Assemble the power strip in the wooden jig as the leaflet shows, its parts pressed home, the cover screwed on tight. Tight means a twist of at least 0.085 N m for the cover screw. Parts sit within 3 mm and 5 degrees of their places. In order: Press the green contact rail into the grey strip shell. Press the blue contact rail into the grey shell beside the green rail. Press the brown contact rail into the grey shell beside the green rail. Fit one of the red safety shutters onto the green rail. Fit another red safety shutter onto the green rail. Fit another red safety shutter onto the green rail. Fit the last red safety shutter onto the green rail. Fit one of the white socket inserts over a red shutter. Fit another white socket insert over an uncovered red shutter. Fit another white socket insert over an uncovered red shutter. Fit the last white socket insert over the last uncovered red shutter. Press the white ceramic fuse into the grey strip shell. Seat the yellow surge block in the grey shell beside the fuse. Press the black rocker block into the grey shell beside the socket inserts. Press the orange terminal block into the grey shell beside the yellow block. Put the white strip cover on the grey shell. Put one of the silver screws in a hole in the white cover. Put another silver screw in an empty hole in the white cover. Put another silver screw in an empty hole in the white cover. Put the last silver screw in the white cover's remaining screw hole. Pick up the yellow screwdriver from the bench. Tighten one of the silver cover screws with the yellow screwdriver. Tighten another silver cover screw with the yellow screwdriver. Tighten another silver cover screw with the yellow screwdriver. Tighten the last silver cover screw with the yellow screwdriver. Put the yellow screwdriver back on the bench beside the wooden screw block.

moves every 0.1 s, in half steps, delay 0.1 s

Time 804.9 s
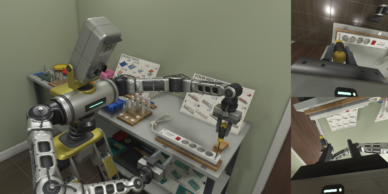C527 R533663435563500578422501563051e436641363 L599647457500600500414500552033e549608506

L500498500500394500500
L500498502500396500500
L500500500500396500500
L500500500500394500500e500496498
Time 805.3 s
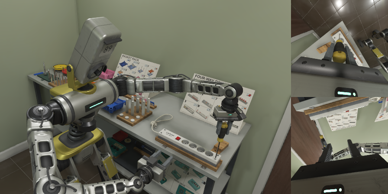C527 R533663435563500578422501563051e436641363 L599647457500600500403500475033e549608506

L500500500500394500500
L500498502500394500500
L500500502498394500500
L500500500500394500500e498498502
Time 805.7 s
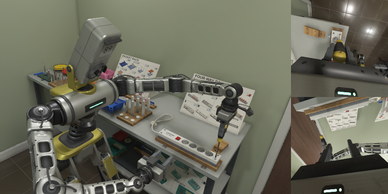C527 R533663435563500578422501563051e436641363 L599647457500600500450500413033e549608506

L500500500500394500500
L500498500500394500500
L500500502500394500500
L500500502500396500500
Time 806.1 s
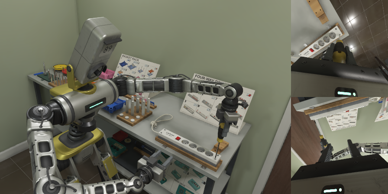C527 R533663435563500578422501563051e436641363 L599647457500600500528500404033e549608505

L498500500500396500500e499496506
L498500500500394498500
L500498500500394498500
L500502500500402500500
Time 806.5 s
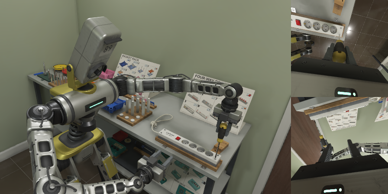C527 R533663435563500578422501563051e436641363 L599647457501600500588500452033e549608506

L498506500500438500500
L498512500500478500500
hold
hold
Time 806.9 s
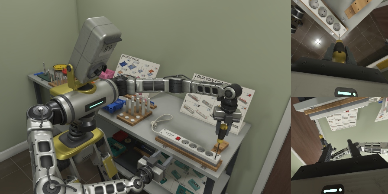C527 R533663435563500578422501563051e436641363 L599648457500600500599500488033e549609507

hold
L500502502502500500500
L500502502502508500500
L502502502502544500500
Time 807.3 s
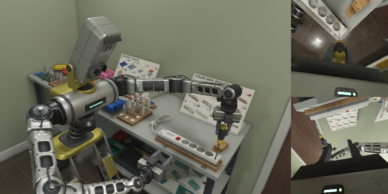C527 R533663435563500578422501563051e436641363 L599648457500600499599500485033e549609507

L502502502502584500500
L502502502502602500500e499494496
L500502500502606500500
L500502500502608500500
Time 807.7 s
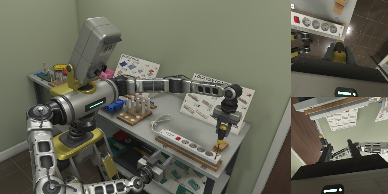C527 R533663435563500578422501563051e436641363 L599648457500600499566499425033e549609507

L500502500502608500500
L502502502502606500500
L500502502502606500500e501494496
L500502502502606500500
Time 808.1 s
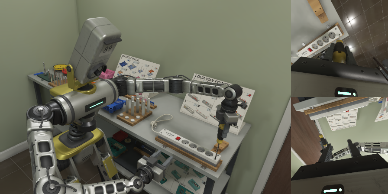C527 R533663435563500578422501563051e436641363 L599648457500600499491499400033e549609506

L500502500502608500500
L500502500502608500500
L500502500502606500500e499496496
L500502502502606500500
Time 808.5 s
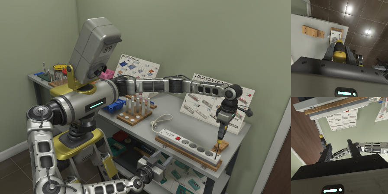C527 R533663435563500578422501563051e436641363 L599648457500600499422499437033e549609506

L500502502502606498500
L500502500502608498500
L500502502502608498500
L500502500504606497500e500494500
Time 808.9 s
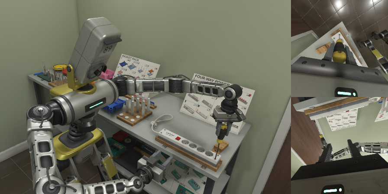C527 R533663435563500578422501563051e436641363 L599648457500600499401500513033e549609507

L500502502502606500500
L500502502502608500500
L500502502502608498500
L500502502502606498500
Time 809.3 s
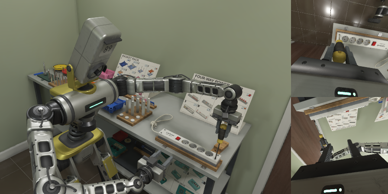C527 R533663435563500578422501563051e436641363 L599648457500600499441501581033e549609507

L500502502502606500500e498494500
L500502502502606500500
L500502502502600500500
L500502502502562500500
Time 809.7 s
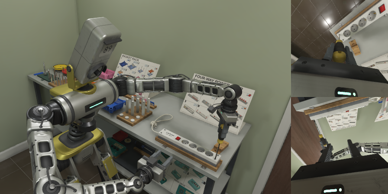C527 R533663435563500578422501563051e436641363 L599648457500600499515501599033e549608507

L500502500502522500500
hold
hold
L500502502502500500500
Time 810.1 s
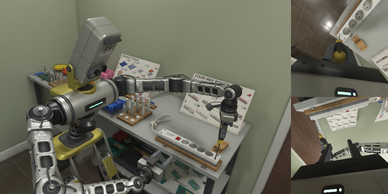C527 R533663435563500578422501563051e436641363 L599648457500600499525501597033e549608507

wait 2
L500496502502494500500
L500490502502482500500
L500488500502446500500
L500494498502412500500
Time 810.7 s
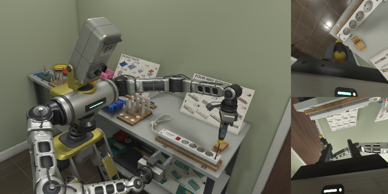C527 R533663435563500578422501563051e436641363 L599647457500600500513500599033e549608506

L500498498500398500500e500498498
L500500498500394500500
L502498500500394498500
L502500500500394500500e498496500
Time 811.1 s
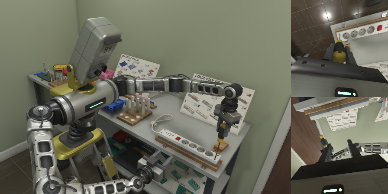C527 R533663435563500578422501563051e436641363 L599647457500600500441500580033e549608506

L500500500500394500500
L500498498500394500500
L500500500500394500500
L500500500500394500500
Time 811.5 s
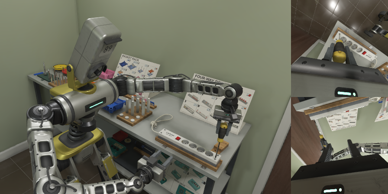C527 R533663435563500578422501563051e436641363 L599647457500600500401500514033e549608506

L500500502500394500500e500496500
L500500500500392500500
L502498500500392498500
L502498500500394498500
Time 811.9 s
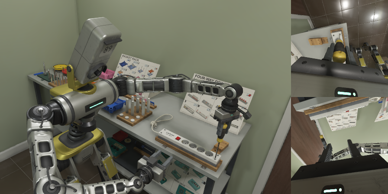C527 R533663435563500578422501563051e436641363 L599647457500600501422500438033e549608505

L500500502498394500500
L498502502498402500500e503498504
L498506502500438500500
L500510500500478500500
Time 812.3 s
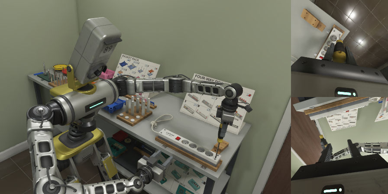C527 R533663435563500578422501563051e436641363 L599647457500600500484500401033e549608506

hold
hold
hold
L502498500
L500490500500500500500
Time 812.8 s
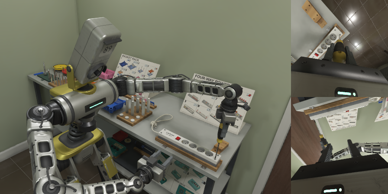C527 R533663435563500578422501563051e436641363 L599648457500600500488500401033e549608506

L500482500500492500500
L500480500500482500500
L502486500500464500500
L502494502500444500500
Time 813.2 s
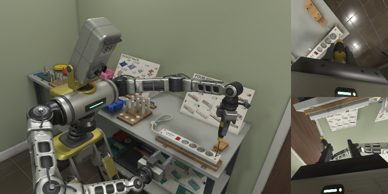C527 R533663435563500578422501563051e436641363 L599644457500600500498500400033e548607505

L503496504500428500500
L503498504500420500500
L505498503500416500500e498494500
L505498503500416500500
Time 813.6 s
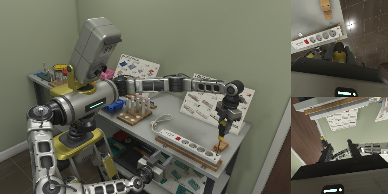C527 R533663435563500578422501563051e436641363 L600644458500600500551500414033e548606505

L505498503500416498500
L503500504500416500500
L505498505500414500500
L505498503500416500500
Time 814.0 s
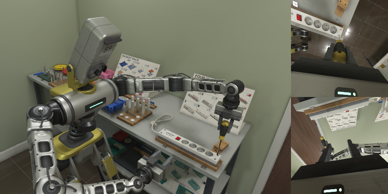C527 R533663435563500578422501563051e436641363 L601643459500600500592500461033e548606504

L503500504500426500500
L503500504500438500500e498496502
L503498504500454500500
L503498504500470498500
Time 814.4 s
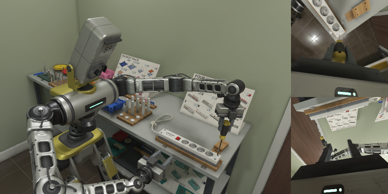C527 R533663435563500578422501563051e436641363 L602643459500600500599500513033e548606504

L502500502500484498500
hold
hold
hold
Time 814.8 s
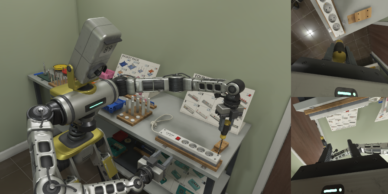C527 R533663435563500578422501563051e436641363 L602643460501600500597499523033e548606505

hold
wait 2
L490506491500494502500
L483514485500488502500
L483514485500488502500
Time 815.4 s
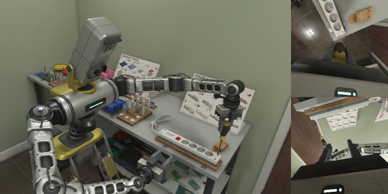C527 R533663435563500578422501563051e436641363 L600645458500600501596500527033e548607505

L488508490498492500500
L493508495
L498510500
L500512500
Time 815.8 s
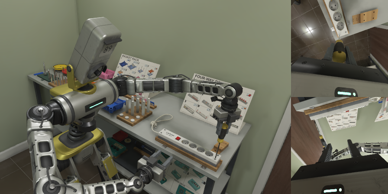C527 R533663435563500578422501563051e436641363 L599647457500600500595500530033e549609506

L500512500
hold
hold
L500504500500500502500
hold
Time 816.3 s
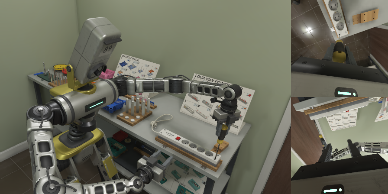C527 R533663435563500578422501563051e436641363 L599648457500600500595500531033e549609506

hold
L500504500500542502500
L500504500500584502500
L500506500500598500500e500496502
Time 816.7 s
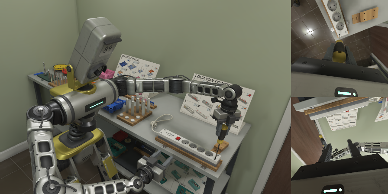C527 R533663435563500578422501563051e436641363 L599648457500600500599500510033e549610506

L500506500500596500500
L500504502500578502500
L500504500500558502500
L500504500500550502500
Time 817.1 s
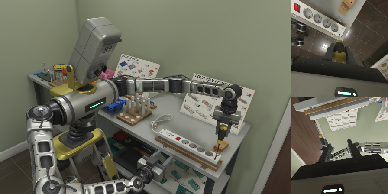C527 R533663435563500578422501563051e436641363 L599648457500600500586500449033e549609506

L500504500500548500500
L500504500500546500500
L500504502500546502500
L500504500500546502500
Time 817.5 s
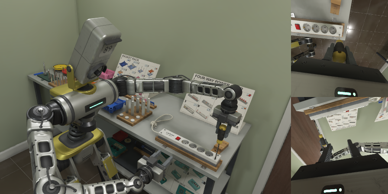C527 R533663435563500578422501563051e436641363 L599648457500600500563500423033e549609506

L500504500500546500500
L500504500500546500500
L500504500500546502500
L500504500500546502500e500494498
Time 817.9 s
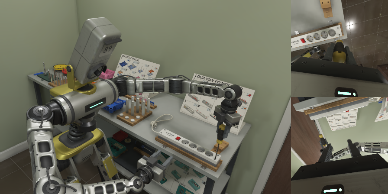C527 R533663435563500578422501563051e436641363 L599648457500600500533500406033e549610506

L500504500500546500500
L500504500500546500500
L500504500500546502500
L500504500500546502500
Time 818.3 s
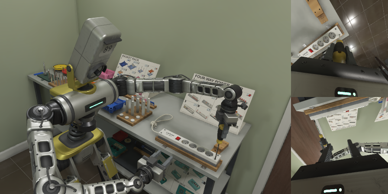C527 R533663435563500578422501563051e436641363 L599648456500600500499500400033e549609506

L500504500500546500500
L498504500500546500500
L500504500500546502500
L500504500500546502500
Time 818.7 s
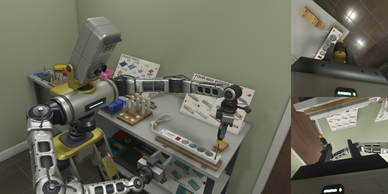C527 R533663435563500578422501563051e436641363 L599649456500600500465500406033e549609506

L500504500500546502500
L500504500500546500500
L500504500500546500500
L500504500500546502500e498496500
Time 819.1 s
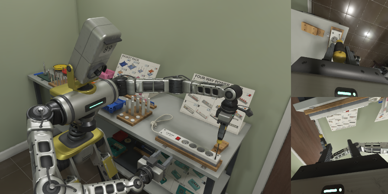C527 R533663435563500578422501563051e436641363 L599649456500600500435500424033e549609506

L500504502500546502500
L498504500500546500500
L498504500500546500500
L500504500500546502500
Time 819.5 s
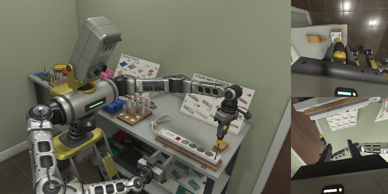C527 R533663435563500578422501563051e436641363 L599649456500600500413500450033e549609507

L500504500500546502500
L500504500500548502500
L500504500500546502500
L498506500500536500500
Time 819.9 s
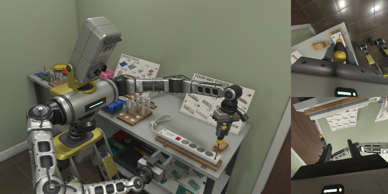C527 R533663435563500578422501563051e436641363 L599649456500600500402500482033e549609506

L500500500500496500500
hold
hold
hold
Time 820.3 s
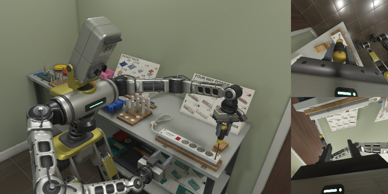C527 R533663435563500578422501563051e436641363 L599649456500600500401500484033e549609506

hold
L500502500500516500500
L500504500500530500500
L500504500500524500500
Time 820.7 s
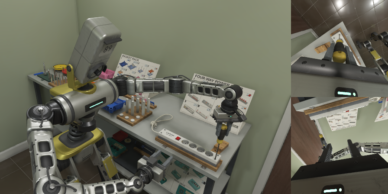C527 R533663435563500578422501563051e436641363 L599649456500600500400500494033e549609506

hold
hold
L500504500500514500500
L500504500500524500500
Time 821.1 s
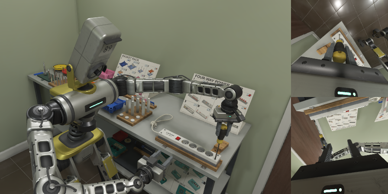C527 R533663435563500578422501563051e436641363 L599649456500600500400500500033e549609506

L500504500500520500500
hold
hold
L502502500500496500500
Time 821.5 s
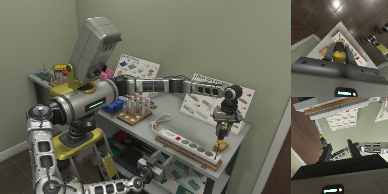C527 R533663435563500578422501563051e436641363 L599649456500600500400500507033e549609506

L502500500500488500500
L500494500500488500500
L500486500
L496472499500494500500
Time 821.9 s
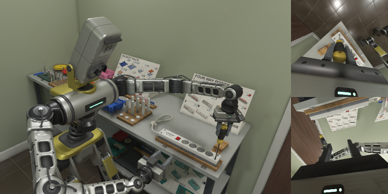C527 R533663435563500578422501563051e436641363 L599647456499600500400499501033e549609505

L491466497500488500500
L479472493500468500500
L464482492500448500500e503492520
L454490490500432500500e503498528
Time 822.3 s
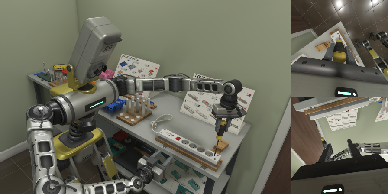C527 R533663435563500578422501563051e436641363 L594642455500600500403500477033e549607508

L445496487500420500500e503504528
L441502486500414502500e502512524
L441506488500414502500e502508522
L441510486500414502500
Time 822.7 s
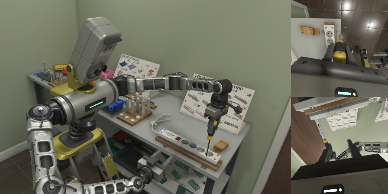C527 R533663435563500578422501563051e436641363 L582642453500600500434500425033e549608513

L439510486500414500500e499498518
L437512484500414500500e498490514
L437514486500414500500
L435516485498414502500
